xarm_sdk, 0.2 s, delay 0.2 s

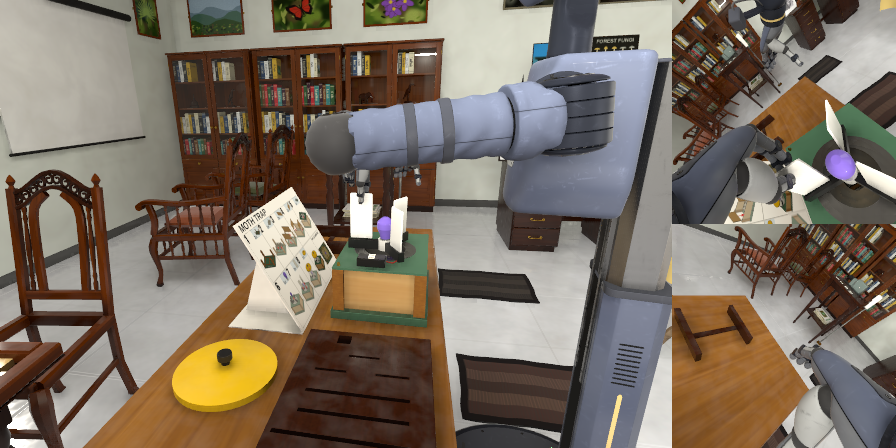R 420 -414 241, 4 3 -100, 62 -78 0, 96, tips 14 -27 114, 21 121 115, 4 122 115, -12 122 112, -28 115 94. L 477 -90 254, 0 -3 -100, -13 99 -3, 0, tips 15 -39 124, 24 -54 125, 7 -54 125, -10 -43 55, -22 -42 51. Base. Camera 167 881 501, 35 -89 -30, -93 -36 -2
right.set_servo_cartesian([420.0, -413.8, 240.7, -180.0, -2.7, 38.7])
right.set_gripper_position(850)
right.move_thumb(13.9, -27.1, 113.9)
right.move_index(20.9, 121.2, 114.8)
right.move_middle(3.9, 121.6, 115.5)
right.move_ring(-12.1, 121.8, 112.1)
right.move_little(-27.7, 115.5, 93.7)
left.set_servo_cartesian([477.0, -90.2, 253.8, -178.0, -0.2, -172.5])
left.set_gripper_position(0)
left.move_thumb(15.3, -39.3, 124.1)
left.move_index(24.0, -53.8, 125.4)
left.move_middle(6.9, -53.8, 125.1)
left.move_ring(-10.0, -43.3, 55.5)
left.move_little(-21.8, -41.7, 50.7)
base.move(0.0, 0.0, 0.0)

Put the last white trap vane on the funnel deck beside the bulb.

right.set_servo_cartesian([420.0, -413.6, 240.7, -180.0, -2.7, 38.7])
right.move_thumb(15.5, -27.7, 113.8)
right.move_index(21.0, 121.2, 114.9)
right.move_middle(3.7, 121.8, 116.3)
right.move_little(-28.3, 118.0, 91.0)
left.set_servo_cartesian([477.2, -89.2, 244.0, -178.1, -0.2, -172.5])
left.move_thumb(16.3, -50.0, 120.1)
left.move_index(23.0, -49.1, 123.8)
left.move_middle(6.2, -48.0, 122.3)
left.move_ring(-10.1, -43.6, 55.3)
left.move_little(-21.2, -41.2, 51.6)
